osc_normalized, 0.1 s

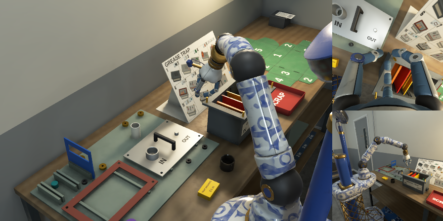R 533 -323 229, 35 3 -94, -4 -100 -5, 24, tips 0 -20 147, 18 10 147, -17 10 146. Base. Camera -133 763 1057, 50 -64 -59, -79 -61 -1

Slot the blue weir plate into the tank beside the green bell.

[0.068, 0.131, -0.002, -0.017, 0.013, 0.007, 0.65, 0.000, 0.000, 0.000, 0.000, 0.000, 0.000, 0.000, 0.000, 0.000, 0.000, 0.000, 0.000]
